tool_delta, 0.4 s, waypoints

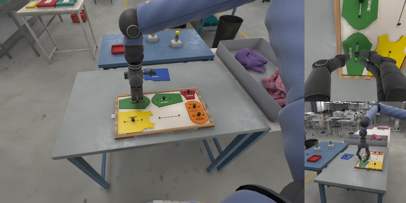R -81 550 513, -4 100 -3, 15 -2 -99, 28, tips 0 -26 176, 15 24 178, -15 24 178. Base. Camera 606, 0 76 66, 100 0 0

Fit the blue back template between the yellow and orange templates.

R512478477500501501501t500500500i500501500m500501500 B500500500
